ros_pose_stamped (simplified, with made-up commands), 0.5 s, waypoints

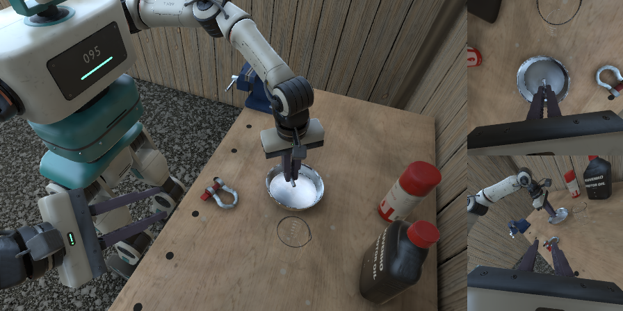R 432 -209 201, 29 84 -46, 54 -54 -64, 34. L 626 63 64, 11 8 -99, -81 -56 -14, 8. Camera 677 -383 641, -28 59 -76, 91 42 -1
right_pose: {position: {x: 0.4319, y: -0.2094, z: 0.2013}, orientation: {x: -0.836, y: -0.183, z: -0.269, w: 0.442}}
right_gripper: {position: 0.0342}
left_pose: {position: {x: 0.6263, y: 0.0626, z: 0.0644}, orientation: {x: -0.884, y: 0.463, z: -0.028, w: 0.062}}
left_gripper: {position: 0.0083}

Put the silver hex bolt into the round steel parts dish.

right_pose: {position: {x: 0.4319, y: -0.2092, z: 0.2012}, orientation: {x: -0.836, y: -0.183, z: -0.268, w: 0.442}}
left_pose: {position: {x: 0.6265, y: 0.0600, z: 0.0621}, orientation: {x: -0.884, y: 0.462, z: -0.033, w: 0.062}}
left_gripper: {position: 0.0002}
